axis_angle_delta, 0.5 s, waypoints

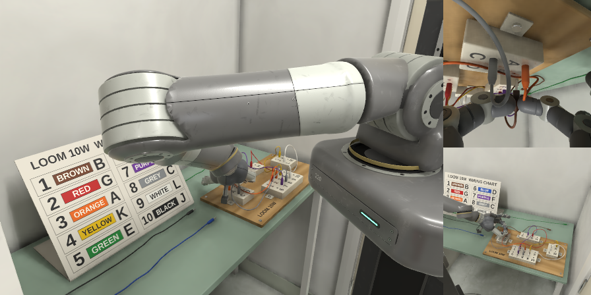R 163 -491 76, -36 -70 -62, 87 -49 4, 1, tips 0 -14 158, 30 95 176, 0 10 161, -30 94 177. Base. Camera 464 377 562, -27 -88 -38, -96 29 1

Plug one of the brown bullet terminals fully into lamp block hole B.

position: -0.1 0.0 -1.0; rotation: -0.88 0.48 0.00 0.7; gripper: 0.0; thumb: 0.0 1.1 -0.6; index: 0.0 -0.1 0.0; middle: 0.0 -1.8 -1.1; ring: 0.0 0.0 0.0
base: 0.0 0.0 0.0
